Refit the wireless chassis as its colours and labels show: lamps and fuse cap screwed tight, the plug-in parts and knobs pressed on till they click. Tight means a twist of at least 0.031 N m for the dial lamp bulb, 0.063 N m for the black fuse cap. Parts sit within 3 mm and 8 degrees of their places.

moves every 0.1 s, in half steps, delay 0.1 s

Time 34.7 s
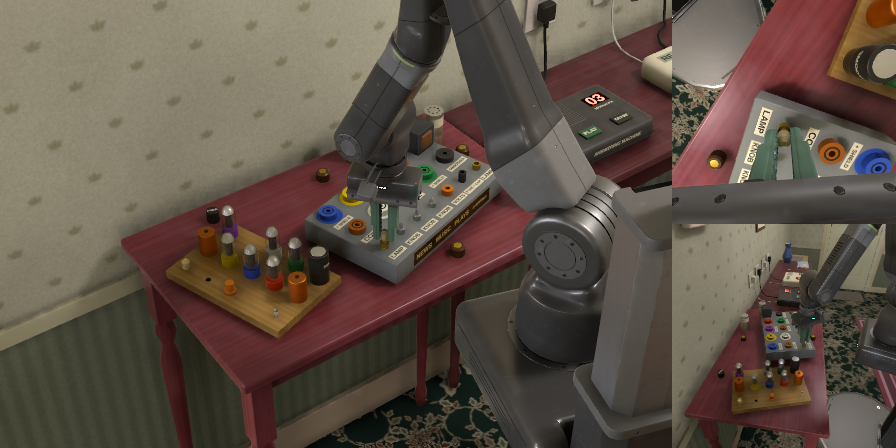C539 R512789596500600500410500544013e529645566

R501500499500608500500
R501500499500608500500
R501500499500608500500
R501500499501608501500
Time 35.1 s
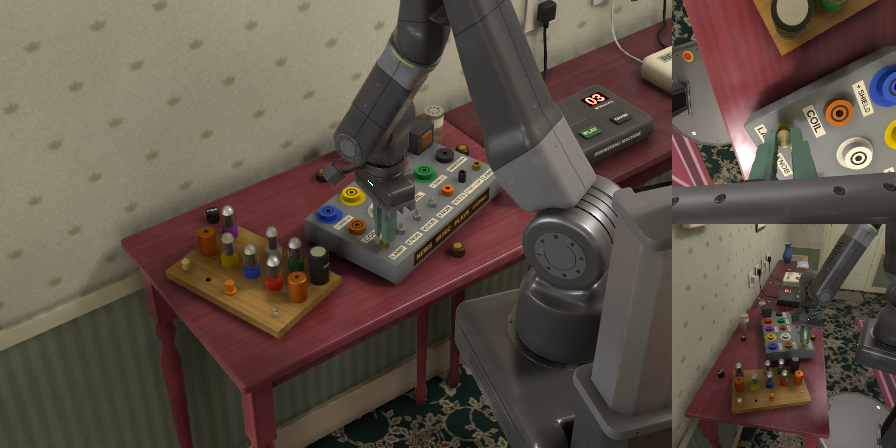C539 R512789596501600500472500596013e528645566

R501500499501608501500
R503500500499608501500
R501500501499608501500
R503500500500608500500
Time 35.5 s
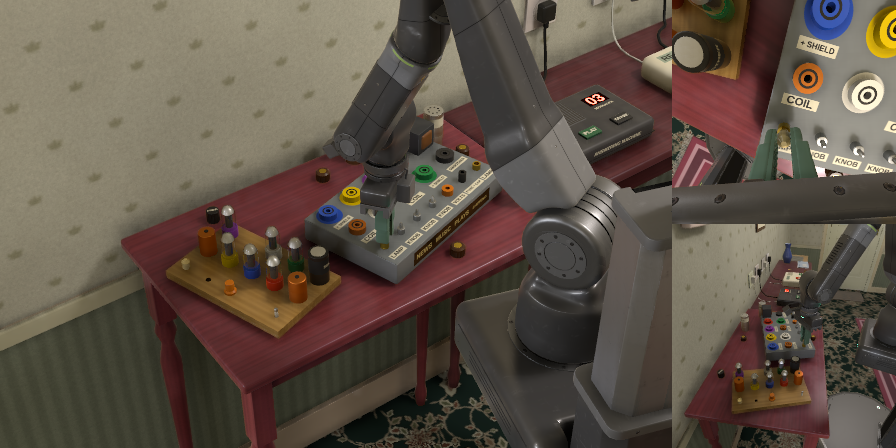C539 R512789596500600499552501586013e528645566

R501500499501608499500
R501500499500608500500
R501500501500608500500
R503500500500610500500
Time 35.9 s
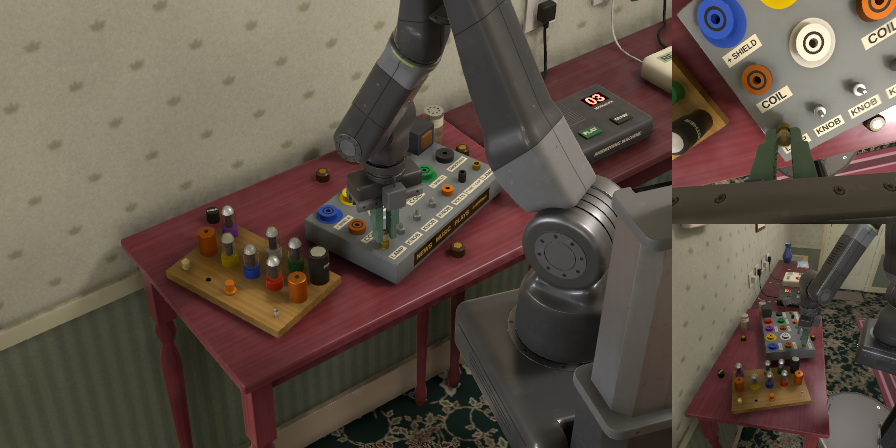C539 R512789596500600500598500520013e528645566

R503500500500610500500
R503500500500608500500
R503498500500608500500
R503498500501608499500
